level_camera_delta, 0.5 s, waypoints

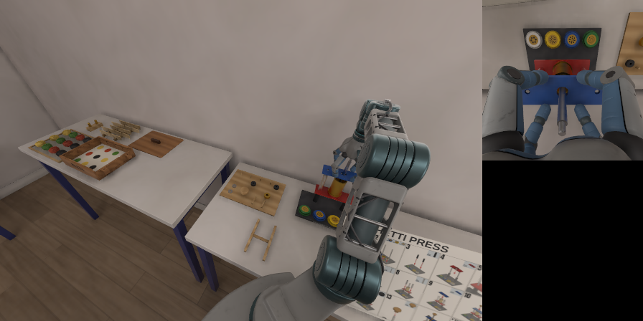R 427 515 546, 0 100 0, -34 0 94, 69, tips 0 -44 157, 44 0 158, 0 44 158, -44 0 158. Base. Camera 760, 0 64 77, 100 0 0

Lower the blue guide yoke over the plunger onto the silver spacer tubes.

R499512499500500500485t500522493i467500487m500468487r533500487 B500500500
